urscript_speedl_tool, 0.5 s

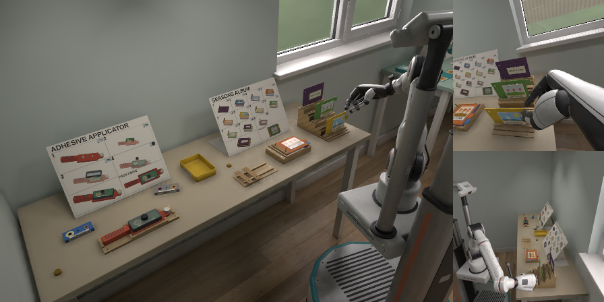R 612 794 1591, -69 66 -29, -44 -7 89, 3, tips 22 49 176, 22 84 178, 9 62 106, -14 57 94, -31 56 84. Base. Camera 924, -2 54 84, 100 4 0

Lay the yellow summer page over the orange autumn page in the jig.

speedl(in_tool([0.004, 0.003, 0.053, 0.00, -0.01, 0.00]), a=5)
rq_move(252)
set_thumb([0.000, 0.000, 0.000])
set_index([0.000, 0.000, 0.000])
set_middle([0.000, 0.000, 0.000])
set_ring([0.000, 0.000, 0.000])
set_little([0.000, 0.000, 0.000])
set_base([0.000, 0.000, 0.000])
